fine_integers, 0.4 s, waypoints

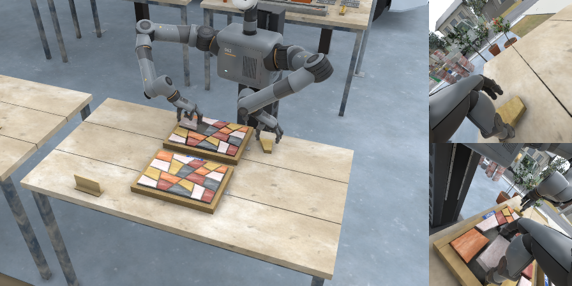R 396 -128 45, 0 0 -100, -40 92 0, 77, tips 17 1 124, 28 95 125, 6 95 125, -13 42 57. L 310 243 22, 0 1 -100, 36 -93 -1, 70, tips 17 -3 124, 28 -90 125, 6 -90 124, -13 -40 66. Base. Camera 1711 788 1190, -67 -40 -63, -51 86 0
39557,-12768,4544,-6356,30762,36,7740,1666,91,12381,2794,9475,12539,560,9487,12461,-1347,4196,5680,31013,24280,2195,-30785,-5779,-73,7013,1664,-334,12384,2751,-8998,12460,560,-8995,12434,-1308,-3994,6640,0,0,0

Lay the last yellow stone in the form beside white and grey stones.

39408,-12763,3994,-6369,30754,42,6308,1759,1718,12443,2795,8870,12592,560,8677,12450,-1324,4117,5724,30924,24308,504,-30786,-5780,-76,6083,1664,-734,12384,2651,-8498,12460,560,-8495,12434,-1328,-3992,6651,1,0,-2
